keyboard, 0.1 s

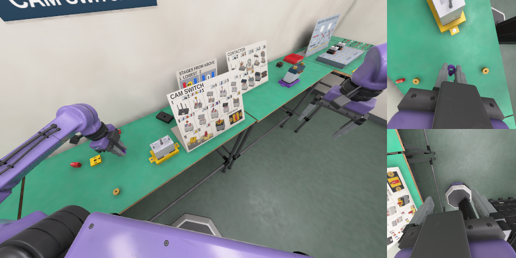R 426 329 289, 0 100 0, 65 0 -76, 94. L -305 483 276, 20 98 1, 2 0 -100, 20. Base. Camera 587, 0 77 63, 100 0 0

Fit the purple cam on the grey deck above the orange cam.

L> d11 r5 w4 q10 x20
